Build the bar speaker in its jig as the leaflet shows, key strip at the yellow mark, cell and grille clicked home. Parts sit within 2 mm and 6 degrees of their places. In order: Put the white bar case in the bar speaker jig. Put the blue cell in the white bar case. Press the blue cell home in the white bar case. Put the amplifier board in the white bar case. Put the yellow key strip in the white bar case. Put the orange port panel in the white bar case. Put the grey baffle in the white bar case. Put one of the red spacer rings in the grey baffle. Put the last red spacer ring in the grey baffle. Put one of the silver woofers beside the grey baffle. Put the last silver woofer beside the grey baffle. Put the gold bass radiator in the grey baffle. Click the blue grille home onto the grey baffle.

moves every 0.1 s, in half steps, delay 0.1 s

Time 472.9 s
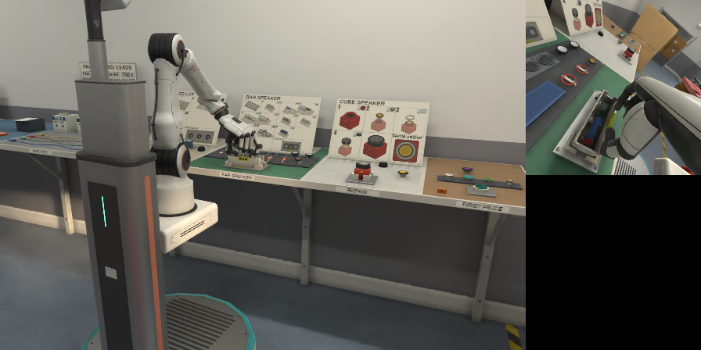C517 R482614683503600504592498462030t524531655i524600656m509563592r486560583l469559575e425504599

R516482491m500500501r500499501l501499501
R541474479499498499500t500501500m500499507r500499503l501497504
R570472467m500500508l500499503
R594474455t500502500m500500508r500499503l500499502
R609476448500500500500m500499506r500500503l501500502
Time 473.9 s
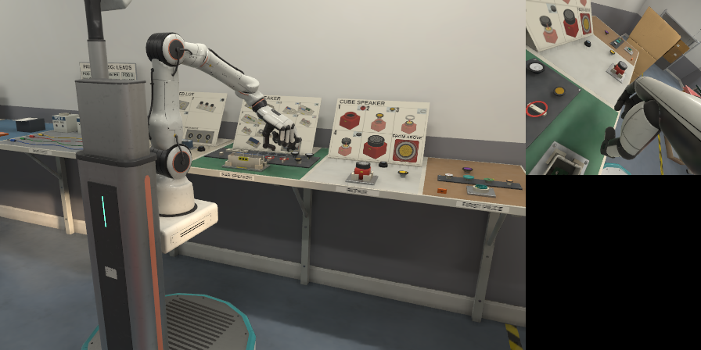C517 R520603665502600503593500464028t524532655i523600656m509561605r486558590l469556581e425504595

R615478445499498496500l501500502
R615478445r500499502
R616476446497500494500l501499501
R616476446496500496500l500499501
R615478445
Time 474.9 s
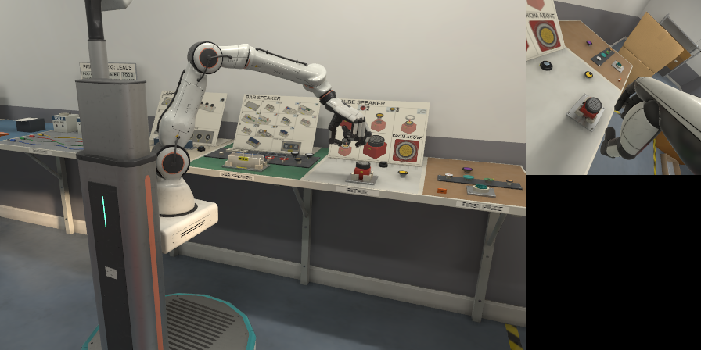C517 R585591634501600500594500467027t524532655i523600656m509561605r486557594l469555584e454510604

R600480453499498496500
R577484463
R548490476
R522494488
hold
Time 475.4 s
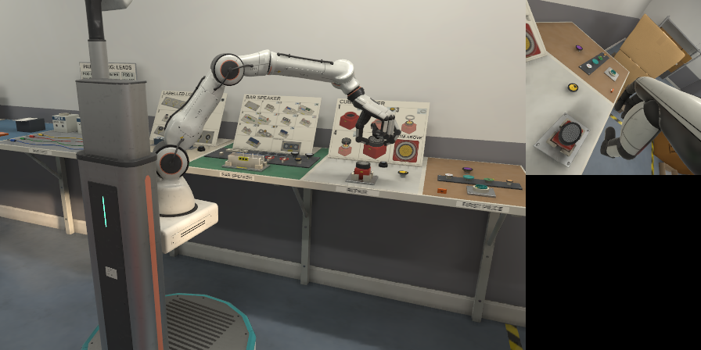C517 R605588625501600500595499469027t524532655i523600656m509561605r486557594l469555584e472519605

R499496501
hold
hold
hold
R496498501
R494496503
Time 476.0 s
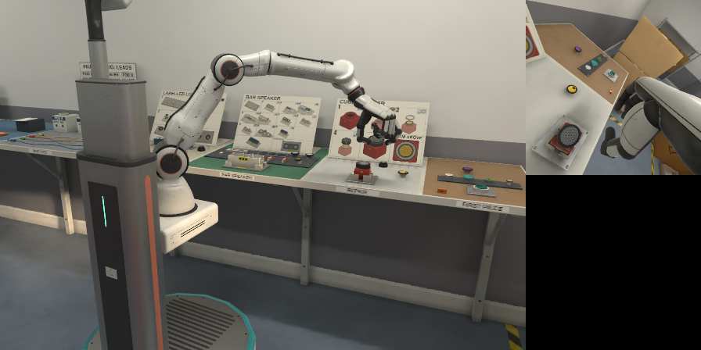C517 R606587624502600500595498468027t524532655i523600656m509561605r486557594l469555584e472519605

hold
hold
hold
B500497500
B501489500
B502475500
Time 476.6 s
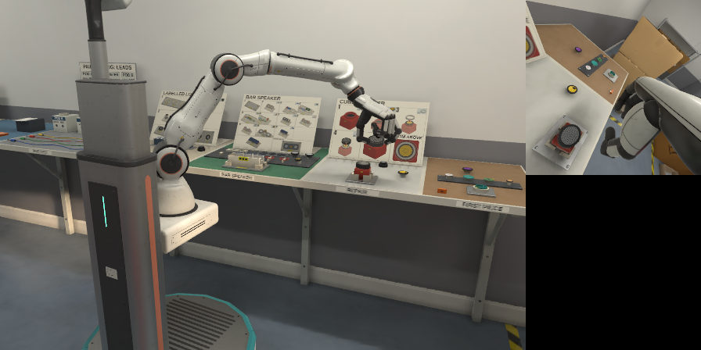C517 R606587625502600500595498468027t524532655i523600656m509561605r486557594l469555584e472519605

B502462500
B502451500
B503443500
B504439501
B504438501
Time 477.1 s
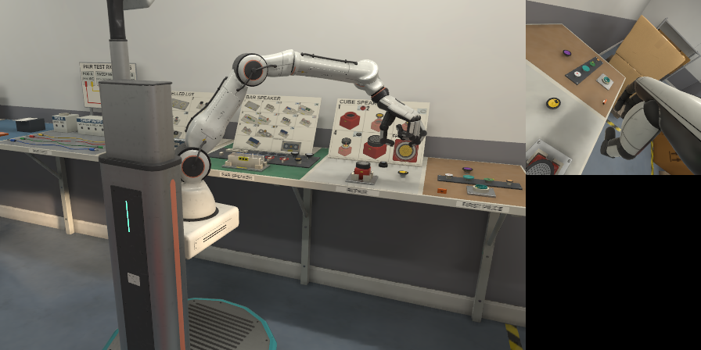C517 R625587615503600499595497468027t524532655i523600656m509561605r486557594l469555584e491519595

B504440500
B503446500
B503455500
B502467500
B501480500
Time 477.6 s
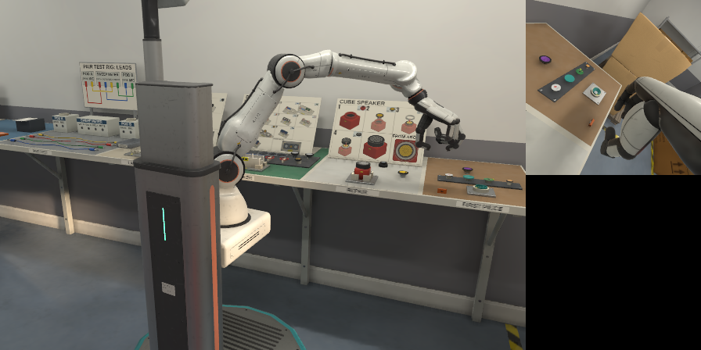C517 R655587602502600500595498468027t524532655i523600656m509561605r486557594l469555584e518519583

hold
hold
hold
hold
R499520499
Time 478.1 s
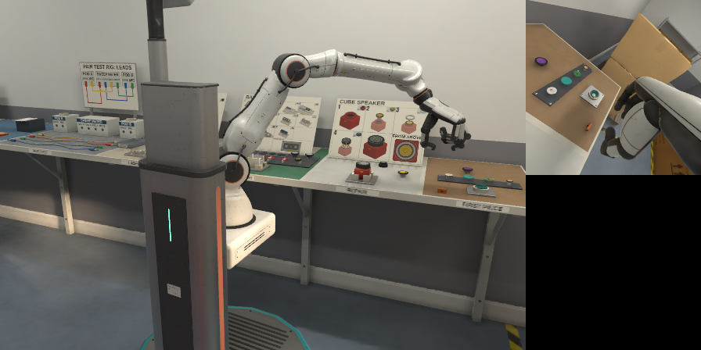C517 R657587601502600500595498469027t524532655i523600656m509561605r486557594l469555584e523519581

R497544500
R497578500
R499596499
R497586497
R496554498
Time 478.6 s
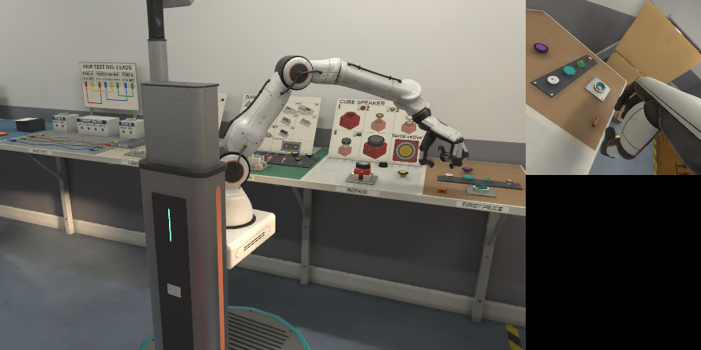C517 R657605600502600499595498469027t524532655i523600656m509561605r486557594l469555584e525520581

R496526498
R497506500
hold
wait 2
R501506501500502500500t500504500i500497500
R507518505500504500500i500499500
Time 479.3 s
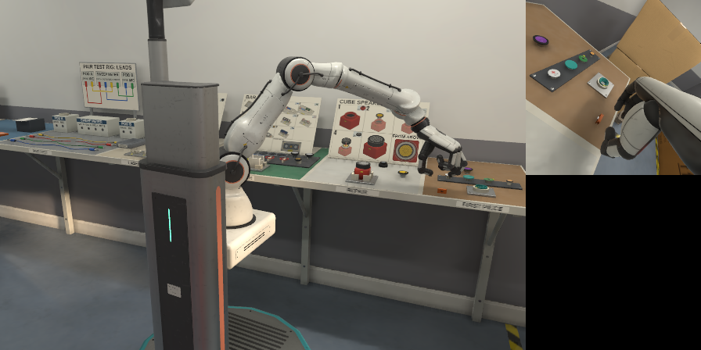C517 R657611600502600499595498468027t524532655i523600656m509561605r486557594l469555584e526521581

R512536508499508499500t500506499i500497499m500500497r500500498l501500498
R515546508499510499500t500500499i500499500m500501500r499500500l501500500
R512544508500508500500t500501499i500498499m500500499r500500499
R508536503500506500500t500499501i500499501m500500502r500500501
R503524500t500501500i500499500m500500501
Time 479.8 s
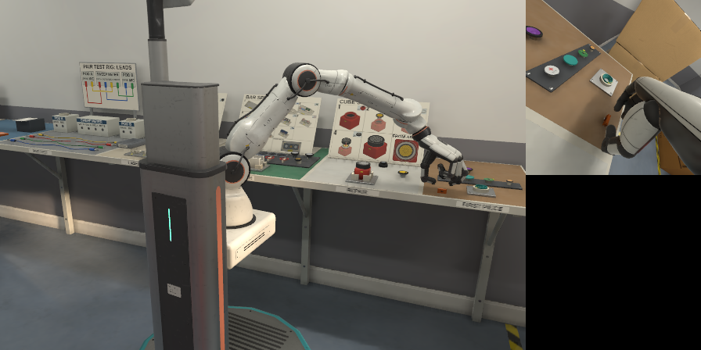C517 R661620602502600499593498462022t524536654i524598656m509562604r486557593l470555584e532526584

R500510500t500500501i500499501
R497502500
hold
hold
hold
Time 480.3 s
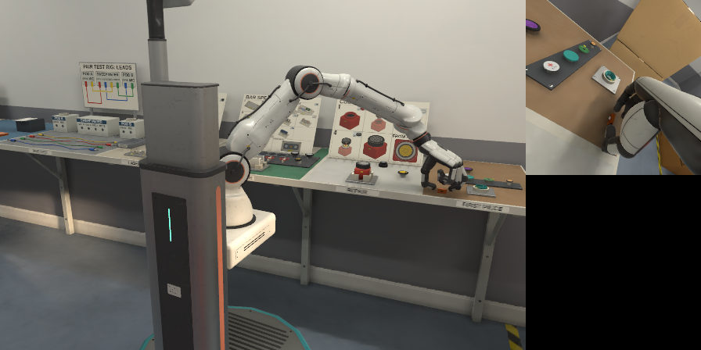C517 R661624602502600499592498461021t524537655i524596657m509562605r486557594l470555584e533528585

hold
Rt500503500i500497500
Rt501508500i501491500
Rt501512500i502488500
Ri501489500
Rt500496499i500499499
Rt500497497i500497497m500500499r500500499l500500499
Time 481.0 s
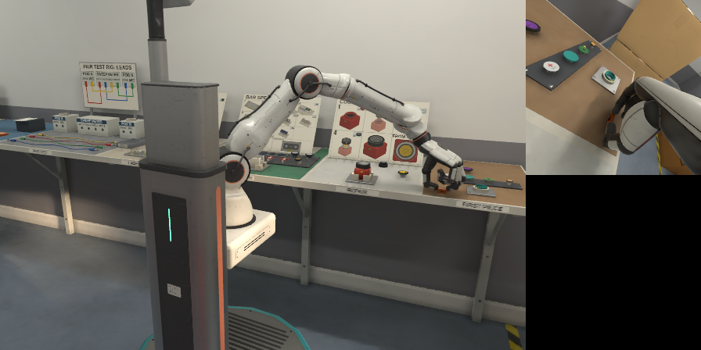C517 R661624602502600499592497461010t524544656i525588658m509562605r486557594l470555584e533528585

R497500500t500499497i501497497m500500496r500500496l500501497
R497494500t500503499i501495499m500500495l501500496
R496484501m500500495r500500496l501501496
R484466506501496499500t501505499i501495499m500500495r500500496l500501497
R468446515500490500500t501507499i501494498m500500496r500500496l500501497
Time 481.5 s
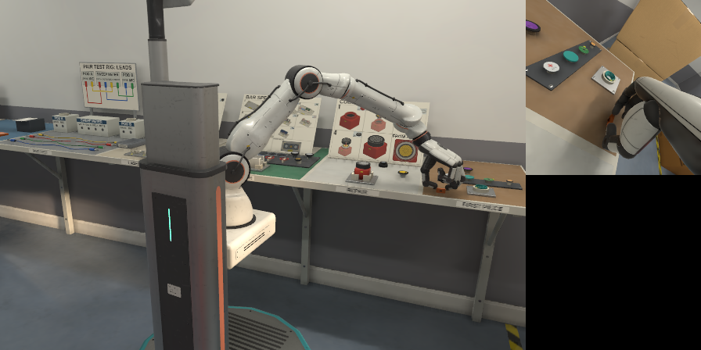C517 R661623602502600499592498461012t524541654i525586657m509562600r486557589l470556580e533527584

R445424525499486499500t501507498i501493497m500500496r500501496l500501497
R427414536500480500500t501508498m500500496r500501496l501501497
R413414541500476500500m500500496r500501496l500501497
R407428543500474503500m500501496r499501496l500501497
R397454550500472503500
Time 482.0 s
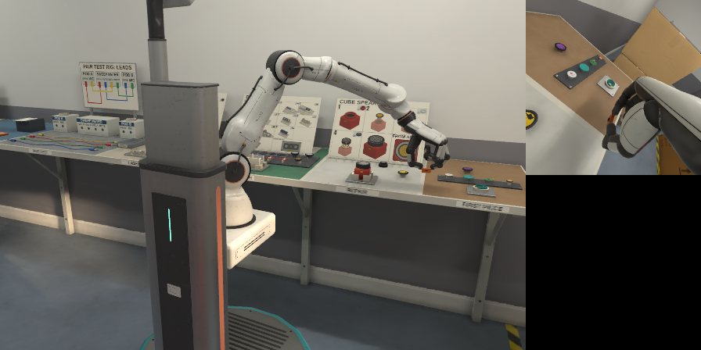C517 R646604610504600499597496475011t524542655i525586657m509562593r486558583l470558575e516515582

R391476552500470503500m500501497r499502498l500501498
R382490558501468504500
R382496557501468504500
R381500559501466504500m500501500r500502499
R382500558501466504500
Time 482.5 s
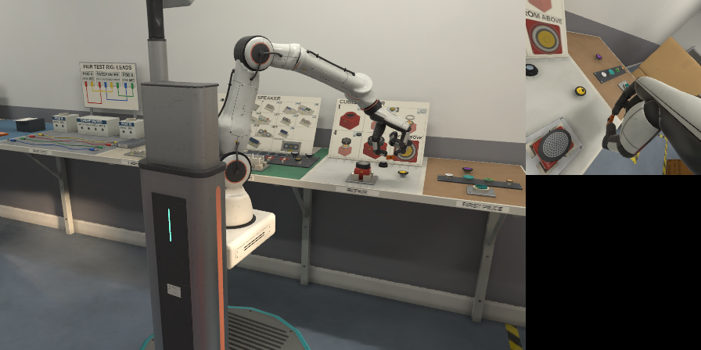C517 R617598625504600499600496503012t524542655i525586657m509563589r485560580l469559572e492506576

R382498558501466504500
R382500558501466504500
R382500558501468504500
R381500559501466504500
R384498559503466503500
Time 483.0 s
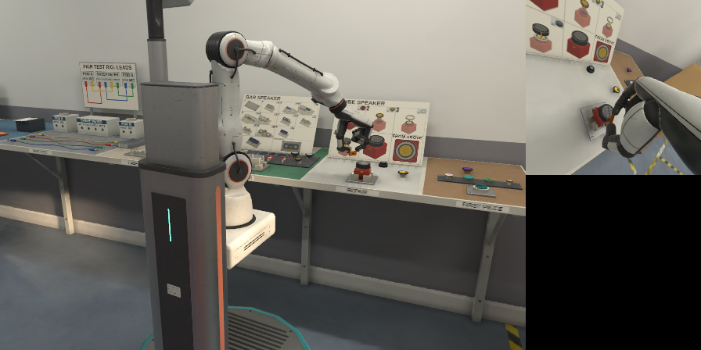C517 R585598640504600500594496534012t524542655i525586657m509564589r486561580l469559572e473504567

R384500559501466504500
R382500560501466504500
R379500560501466504500
R381500559503468506500
R384500559503466506500
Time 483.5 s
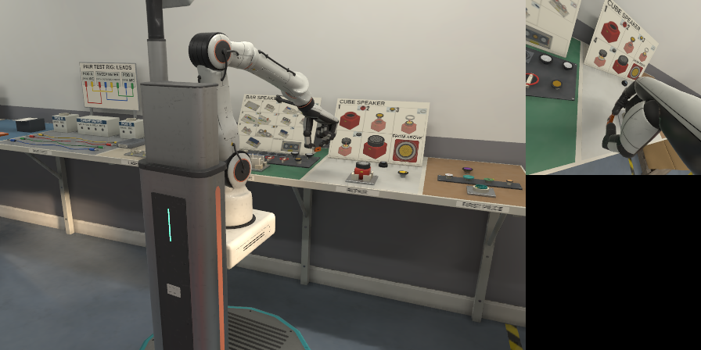C517 R554598656505600500579496561012t525542655i525586657m509564589r486561580l469559572e464505556

R382502560501466504500
R382502560501466504500
R382506558501466504500
R387512556501468504500
R395532551501470507500
